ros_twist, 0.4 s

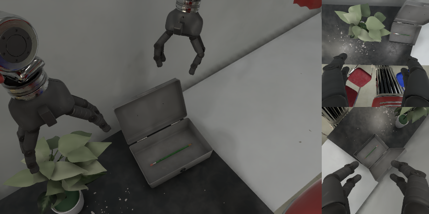R 609 -197 367, -9 33 -94, 76 63 15, 75, tips 18 -46 147, 18 44 147, -18 44 147, -18 -44 147. L 492 144 445, 0 0 -100, 0 -100 0, 126, tips 18 74 147, 18 -74 147, -18 -74 147, -18 74 147. Camera 136 110 860, 57 -29 -77, -55 -83 -10

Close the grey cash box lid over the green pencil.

right_twist: {linear: {x: 0.128, y: 0.074, z: -0.099}, angular: {x: 0.29, y: 0.22, z: -0.85}}
right_gripper: {position: 0.070}
right_thumb: {thumb_x: 0.000, thumb_y: -0.002, thumb_z: 0.000}
right_index: {index_x: 0.000, index_y: 0.003, index_z: 0.000}
right_middle: {middle_x: 0.000, middle_y: 0.003, middle_z: 0.000}
right_ring: {ring_x: 0.000, ring_y: -0.002, ring_z: 0.000}
left_twist: {linear: {x: 0.000, y: 0.000, z: 0.000}, angular: {x: 0.00, y: 0.00, z: 0.00}}
left_gripper: {position: 0.126}
left_thumb: {thumb_x: 0.000, thumb_y: 0.000, thumb_z: 0.000}
left_index: {index_x: 0.000, index_y: 0.000, index_z: 0.000}
left_middle: {middle_x: 0.000, middle_y: 0.000, middle_z: 0.000}
left_ring: {ring_x: 0.000, ring_y: 0.000, ring_z: 0.000}
